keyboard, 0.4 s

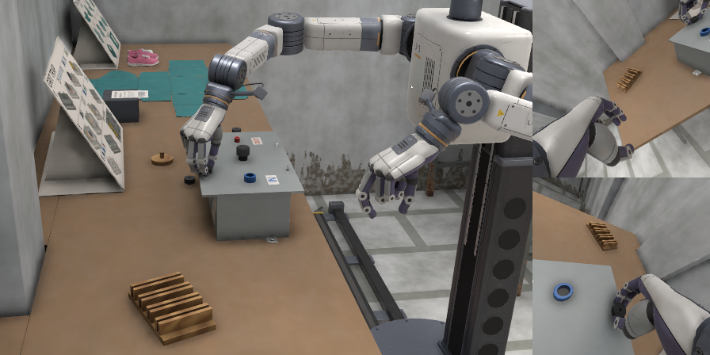R -118 623 1464, 0 100 0, -53 0 -85, 18, tips 12 30 124, 25 62 125, 6 63 125, -10 41 57, -22 41 52. L 223 534 1100, 0 100 0, 99 0 17, 42, tips 15 -18 124, 24 -76 126, 7 -75 126, -10 -40 66, -22 -40 59. Base. Camera 752, 1 40 92, 100 -3 0

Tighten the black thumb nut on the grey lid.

R> e24 x15 thumb 1 0 0 index 0 -1 -1 ring 0 1 -1 L> x1
